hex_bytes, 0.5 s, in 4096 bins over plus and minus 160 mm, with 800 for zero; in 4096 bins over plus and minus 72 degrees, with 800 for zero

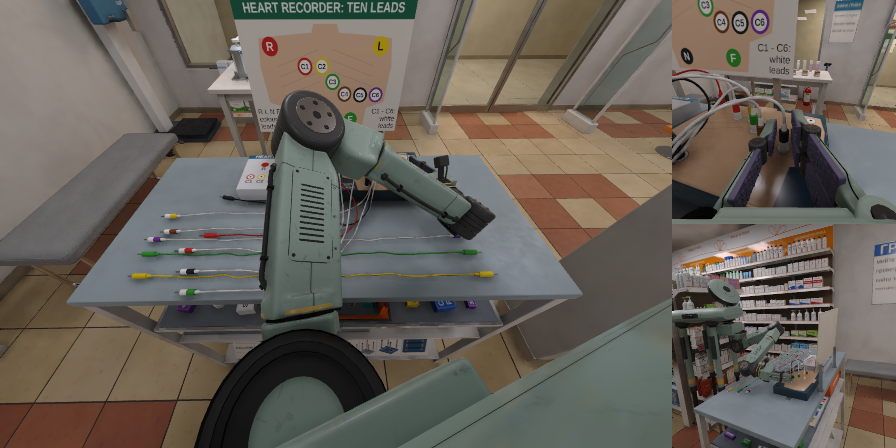R 207 383 540, -27 15 95, 96 -2 28, 18. Base. Camera 1343, 0 76 64, 100 0 0

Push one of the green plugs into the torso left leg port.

8728016857FF7FA7FBD7E800800800
